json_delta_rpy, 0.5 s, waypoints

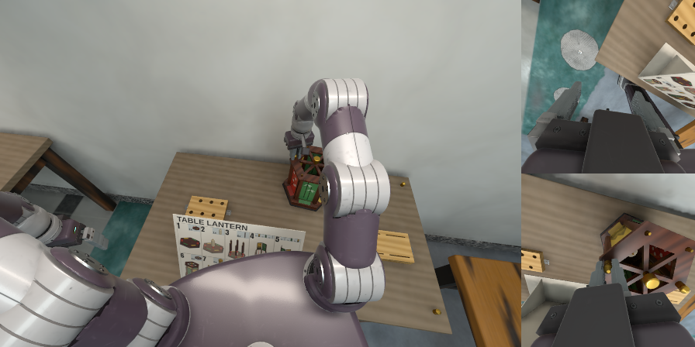R 524 -262 239, 2 0 -100, 6 -100 0, 16. L 280 420 311, -1 -1 -100, 0 -100 1, 94. Base. Camera 13 -14 922, 55 -12 -83, -21 -98 0

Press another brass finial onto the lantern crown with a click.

{"right": {"position": {"x": -0.4, "y": 0.5, "z": -5.4}, "grip": 0.00}, "left": {"position": {"x": 0.0, "y": 0.1, "z": -0.1}, "rotation": {"roll": 0.3, "pitch": -0.5, "yaw": 0.0}}, "base": {"forward": 0.2, "left": 0.1, "turn_left": 0.0}}
